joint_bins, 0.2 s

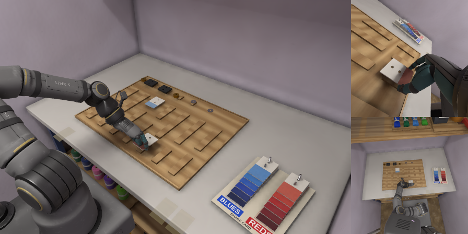R joints -104 48 -77 129 11 51 117, 362 73 50, 23 -2 -97, -5 -100 1, 32, tips 13 8 104, 12 70 105, 6 36 54. Torso joints 514. Base. Camera -24 -442 651, 58 53 -62, 65 -76 -4

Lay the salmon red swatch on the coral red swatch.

141 120 113 133 117 117 111 54 128 128 128 128 128 128 128 129 127 128 128 128 128
